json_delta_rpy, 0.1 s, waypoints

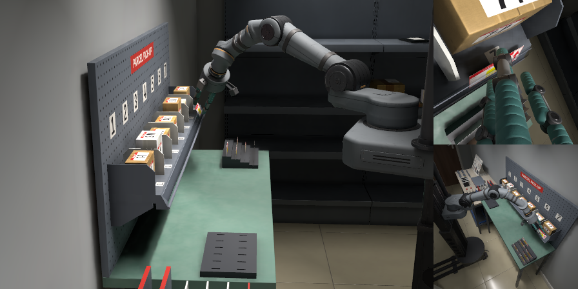R 815 -330 218, 52 -43 -74, 50 -55 66, 42. Camera -175 1602 706, 42 -86 -29, -90 -43 -1

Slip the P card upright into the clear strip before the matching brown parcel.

{"arm": {"position": {"x": -3.7, "y": -0.9, "z": -7.5}, "rotation": {"roll": -0.1, "pitch": 0.0, "yaw": 0.0}}}
